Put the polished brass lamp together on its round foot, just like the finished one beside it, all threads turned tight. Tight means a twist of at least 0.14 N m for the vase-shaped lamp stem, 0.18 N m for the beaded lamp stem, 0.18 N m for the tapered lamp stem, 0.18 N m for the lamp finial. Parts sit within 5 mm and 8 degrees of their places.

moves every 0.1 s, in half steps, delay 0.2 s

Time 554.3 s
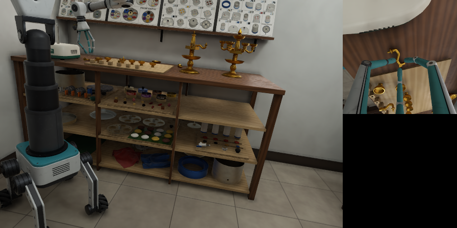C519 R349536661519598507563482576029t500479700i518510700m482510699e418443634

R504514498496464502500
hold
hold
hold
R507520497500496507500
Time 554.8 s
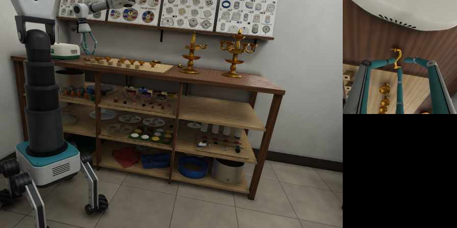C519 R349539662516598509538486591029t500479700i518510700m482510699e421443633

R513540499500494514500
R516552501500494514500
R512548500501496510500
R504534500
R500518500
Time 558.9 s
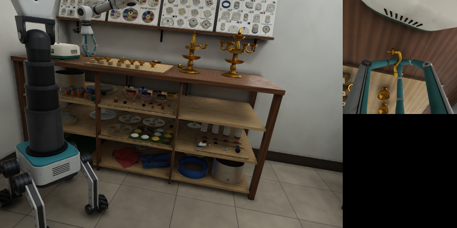C519 R350540656508599509536488593007t500482698i507503697m496502698e427440629

R485446393
R487454409
R492464431
R494478458i501494499m503490497
R499488480
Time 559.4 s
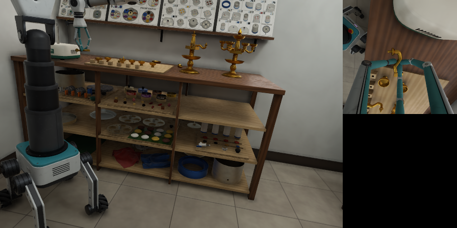C519 R347530636508599510536488593007t500482698i507503697m496502698e427439628

hold
Rt500512497i490496496m510494495
hold
hold
B500499494
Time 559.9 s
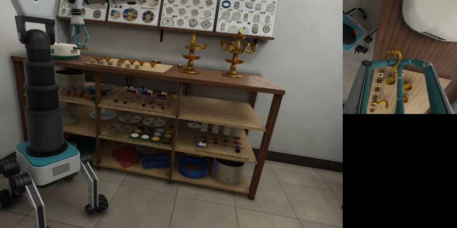C519 R346528633508599509536488593006t500483698i507504697m498504698e427439629

Rt500510497i491495496m509491495 B499497484
B498495472
B497493460
B496491449
B495489440
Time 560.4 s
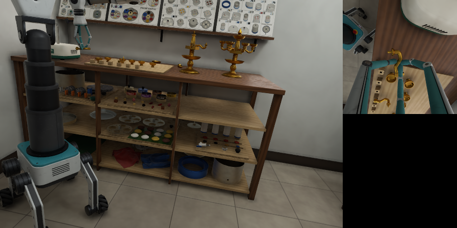C519 R355528633509599509541488590006t500484698i507504697m498504698e438439623

Rm508490495 B494488433
B493487427
B493486422
B493486419
B493486418
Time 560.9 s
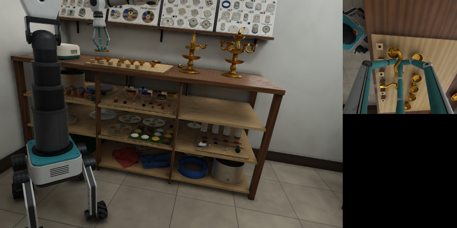C519 R395529629510599506564489576006t500483699i507504697m497503698e471439599

B493486420
B493486423
B494487428
B495488434
B495490443
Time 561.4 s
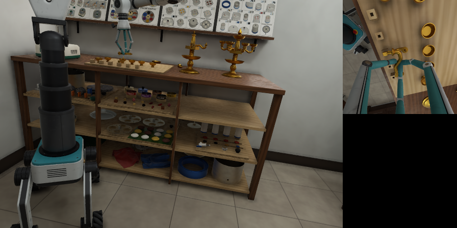C519 R436529613512599503582489555006t500483699i507504697m497503698e500439564

B496492453
B497493463
B498495474
Rm508489495 B499498487
hold
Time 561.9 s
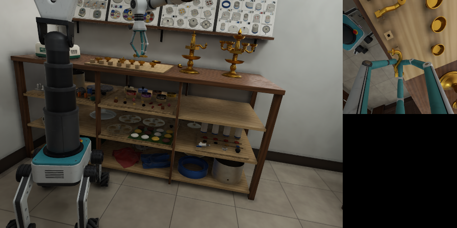C519 R456529600512599501590489541006t500483699i506504697m497503698e512439540

hold
Rm509493495
hold
hold
hold
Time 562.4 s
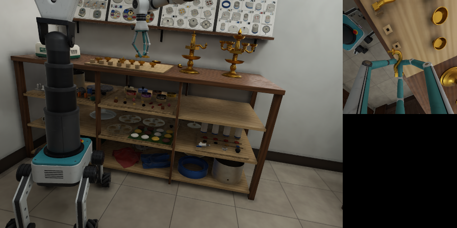C519 R457528599512599501591488541006t500483699i506504697m497503698e512439540

B500504496
B502513486
B504527473
B506540460
B507551449
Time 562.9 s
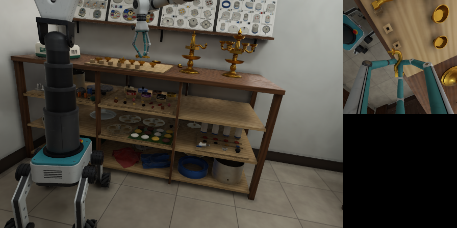C519 R457529597512599501592489538006t500484699i506504697m497504697e508439534

B509558441
B510562436
B511563434
B511562435
B510557439
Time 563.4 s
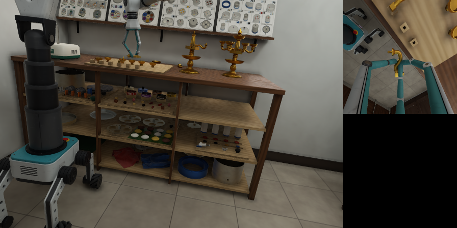C519 R441528579512599498598488517006t500483699i506504697m497504697e480439508

B508550447
B506541457
B504530469
B502516483
hold
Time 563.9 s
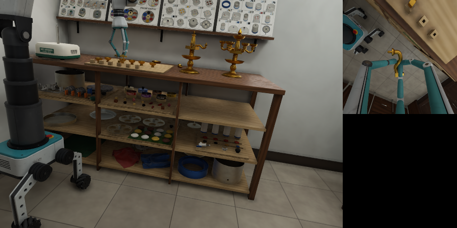C519 R428528567512599496599488500006t500483699i506504697m497504697e453439489

hold
hold
hold
hold
R489492502
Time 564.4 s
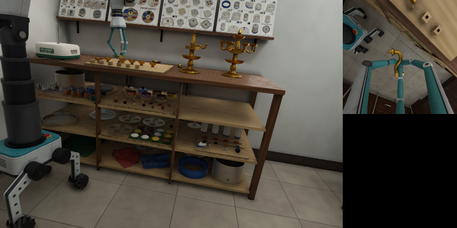C519 R429529566511599496599489498006t500483699i506504697m497504697e452439488

hold
hold
hold
hold
R510494511504506500500
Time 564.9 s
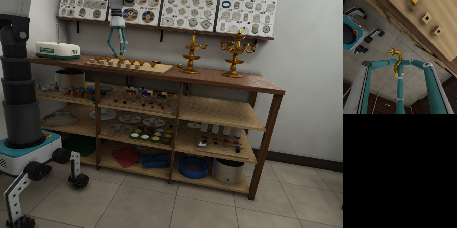C519 R428528566511599496599489499006t500483699i506504697m497504697e452439489

R520490520510512499500
R529488526517524499500
R529490526524534499500
R526490522529542502500
R523490520533544504500
R521490516532544506500
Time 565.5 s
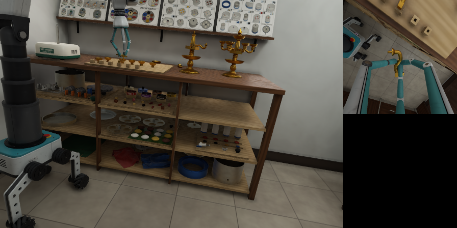C519 R434527572512599507597490478006t500483699i506504697m497504697e451437484

R519492515533544507500
R519494515532544509500
R517494514533544512500
R516494512532542513500
R515494514532542513500
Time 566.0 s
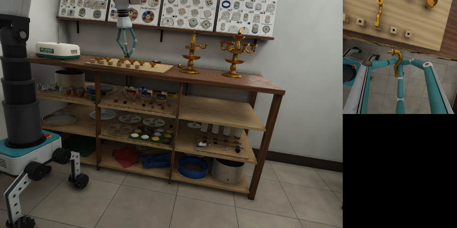C519 R438526576512596525586502449006t500484699i506504697m497504697e447431474

R514494511532540516500
R514494511532540516500
R514494511533540519500e479494463
R514494511532540521500
R516496512533538523500
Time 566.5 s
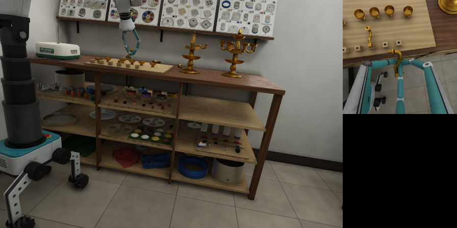C519 R442525581513589544565526428006t500484699i506504697m497504697e443428466

R516496512531536525500
R514496511533536526500
R514496511532534528500
R514496511532534528500
R513496513531532529500m509491495
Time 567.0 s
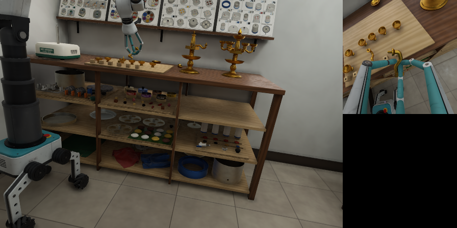C519 R446524585512578561536554424006t500484699i506504697m497504697e440427460

R512498515532532532500
R512500515532530532500
R514502516532528532500
R513504518532526532500e519476534
R510508518532526535500e527470551
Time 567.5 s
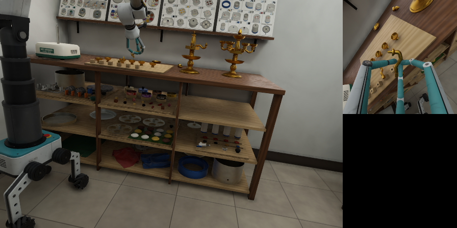C519 R451523588512565575503576435006t500484699i506504697m497504697e439429458

R509514520531524537500e529482554
R505518522532522539500
R506518520532520539500
R506524520532520539500
R506530520532518539500
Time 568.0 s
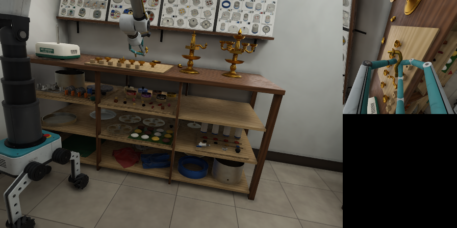C519 R454525593511548587470585457006t500484699i506504697m497504697e444427468

R503538521528516537500
R500542522524512532500
R499542521516508522500
R500538519
R499522513
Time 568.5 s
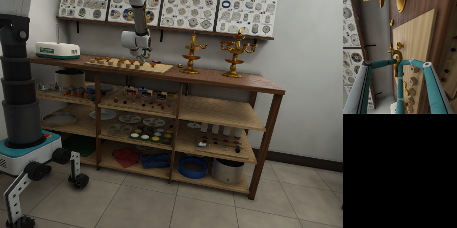C519 R456532599511531594443579480006t500484699i506504697m497504697e449437478

R497510505
hold
hold
hold
hold
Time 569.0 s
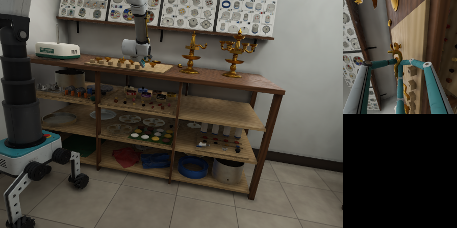C519 R456536601511530595440578483006t500484699i506504697m497504697e450441481

hold
R497504501496502500500
R497512501490504501500
R497510501490504501500
R496504500
R497498498498500499500
hold
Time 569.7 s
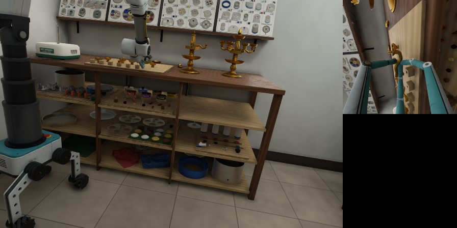C519 R456539601513534593439577480006t500484699i506504697m497504697e450440481

hold
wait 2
R497498501
R496500502503498499500
R496504502
R497506501
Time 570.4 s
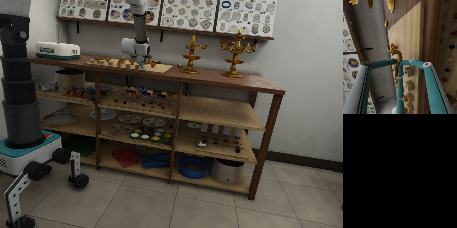C519 R456539601513535593440577480006t500484699i506504697m497504697e450441482

R496506500
R496504500
R497502501
R503500502m508490495
R504500500
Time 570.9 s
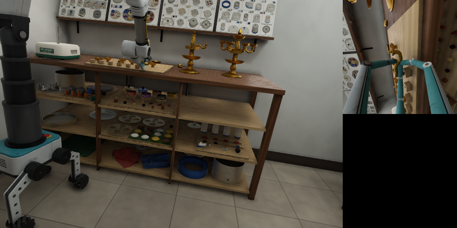C519 R456541601512533593440577480006t500484699i506504697m497504697e451442483

R502500497502500497500
R498500496503500495500m509492495
R496500500504500493500
R493502503505500492500
R493502500508500488500
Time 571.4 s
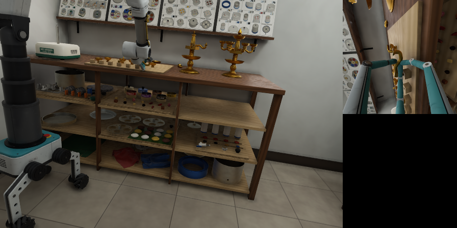C519 R457541601512532594442579481006t500484699i506504697m497504697e451443484

R492502497508500491500
hold
hold
R496496500501500498500
hold
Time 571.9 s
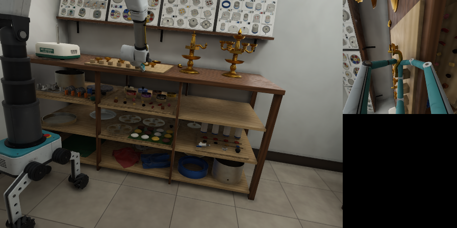C519 R456542601514527595446583484006t500484699i506504697m497504697e451446486

hold
hold
hold
hold
hold
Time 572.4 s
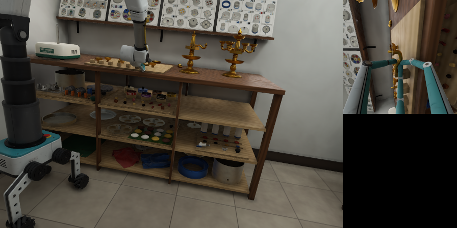C519 R456542601514527595446583484006t500484699i506504697m497504697e451446486

R496498500
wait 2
R496496500501502498500
R494496498503504492500
R492496497503504488500
R492496497503504485500
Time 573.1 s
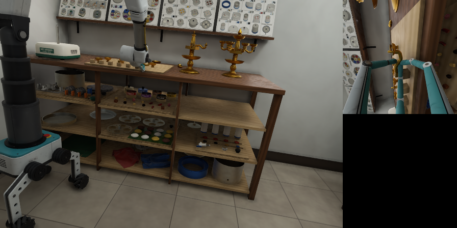C519 R456542602515526595447584485006t500484699i506504697m498504697e451446486

R494498498503502488500
R493498500503500492500
R496500500502500494500
R496500500
R494502498
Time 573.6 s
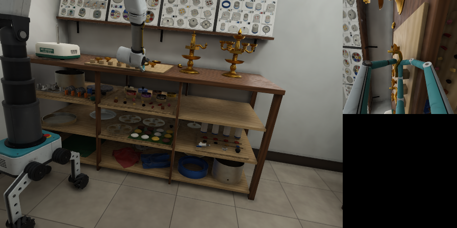C519 R456542601519523595454588487006t500484699i506504697m498504697e451448487

R494502498
R494502498
hold
hold
R496500500t500506498i496498498m504497498
R496498500t500501500i500501500m500501500
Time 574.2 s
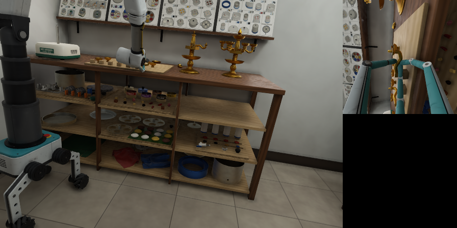C519 R456542601519523595455588488006t500483699i506503697m497503697e451448488

Rt500499500i501501500m499501500
R497496498t500499500i502501500m499501500
R498496499t500499500i502501500m499501500
R498494499m499501500
Ri501502500
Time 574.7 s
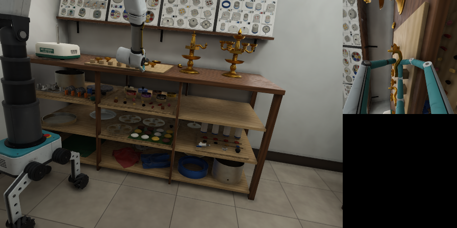C519 R456542601519524595455588487010t500481699i508504697m496504697e451448487

R499494497m499500500
R499494497t500502500i501501500
R499494494t500503500
R498494492t500503500
R497494486i502500501
R496492481i501499500
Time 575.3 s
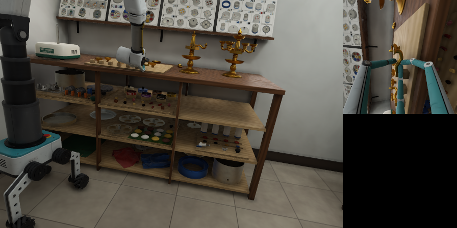C519 R456542601519523595455588487011t500483699i509506697m495506697e451447487

R496490473m500498500
R493488470
R494490468i503502501m495502501
R494490472t500499500i504503501m492504501
R495492478i504503502m491504502
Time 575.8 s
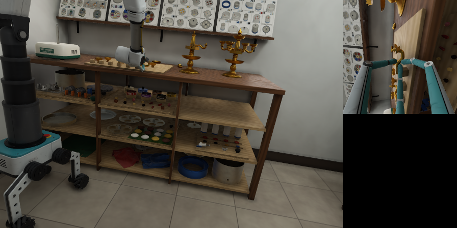C519 R455541596519523595454588487010t500484699i510505697m495504697e451445484

R495494485t500498500i503502501
Ri502501501m497501501
hold
hold
hold
